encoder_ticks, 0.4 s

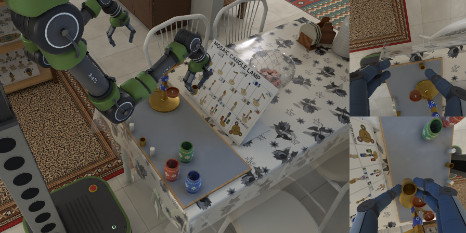R joints -12 16 94 -9 -77 -168, 596 -125 1006, -10 -2 -99, -100 1 10, 18, tips 0 -18 145, 12 19 146, -12 16 146. L joints 21 0 112 23 -78 146, 497 339 992, 0 0 -100, 97 -26 0, 66, tips 0 42 146, 12 -41 146, -12 -41 147. Torso joints 757. Base. Camera -51 -923 1892, 40 57 -72, 84 -54 3
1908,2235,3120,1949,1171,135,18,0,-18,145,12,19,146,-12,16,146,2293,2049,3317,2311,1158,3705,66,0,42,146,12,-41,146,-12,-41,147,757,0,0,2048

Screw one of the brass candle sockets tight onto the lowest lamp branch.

1788,2128,3286,1929,1101,138,3,0,-6,140,12,7,143,-12,6,142,2326,2036,3325,2303,1167,3716,66,0,42,146,12,-41,146,-12,-41,147,757,0,0,2048
